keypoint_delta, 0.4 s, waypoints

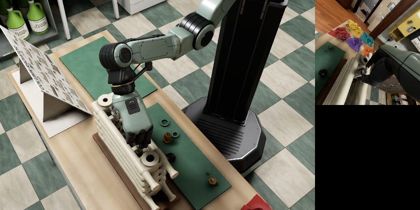R -58 857 533, -9 99 -6, 45 -2 -89, 17, tips 20 30 149, 20 80 150, 8 54 76, -14 52 68. Base. Camera 1126, 0 79 61, 100 0 0

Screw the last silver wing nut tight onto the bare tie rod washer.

R508502506498500504502500496t500498500i500501500m500500500r500499500 B500500500
